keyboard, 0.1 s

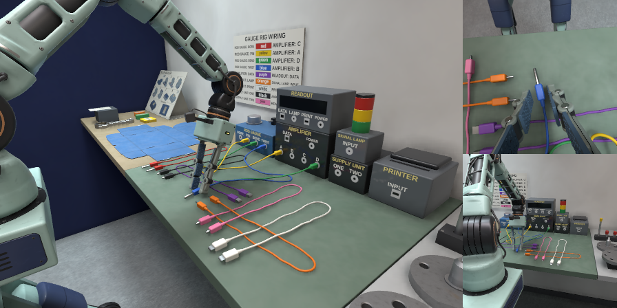R -94 329 661, -29 91 -30, -74 -1 67, 28. Base. Camera 355, -1 35 94, 100 3 0

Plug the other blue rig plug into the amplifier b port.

> x28
